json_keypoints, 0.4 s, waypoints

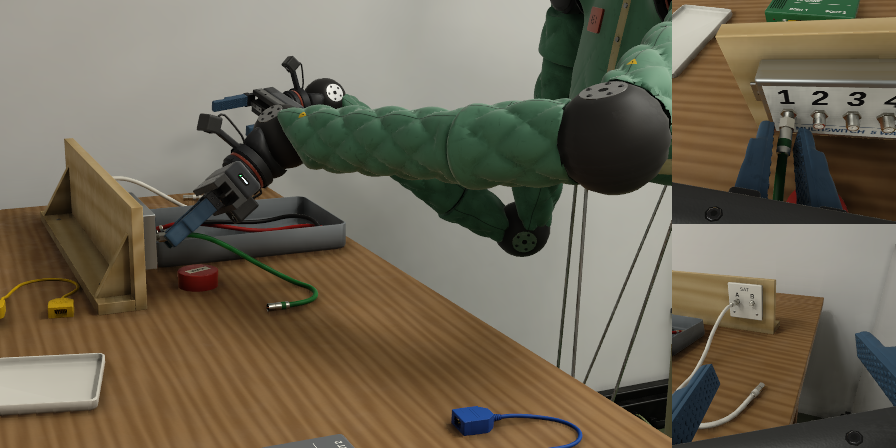R 726 -347 135, 91 41 -7, 41 -87 26, 110. L 888 266 80, 77 32 -55, 16 -94 -31, 17. Camera 977 1632 452, -21 -94 -25, -98 22 0
{"right": {"points": [616.5, -396.4, 143.8, 698.9, -290.7, 117.9, 752.5, -404.0, 152.3]}, "left": {"points": [795.6, 228.5, 146.0, 891.2, 248.9, 73.9, 885.0, 284.0, 85.4]}}

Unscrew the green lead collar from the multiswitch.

{"right": {"points": [616.9, -397.1, 143.1, 699.2, -291.4, 117.2, 752.9, -404.6, 151.7]}, "left": {"points": [811.3, 190.9, 121.7, 897.1, 255.4, 64.8, 893.2, 276.7, 95.4]}}
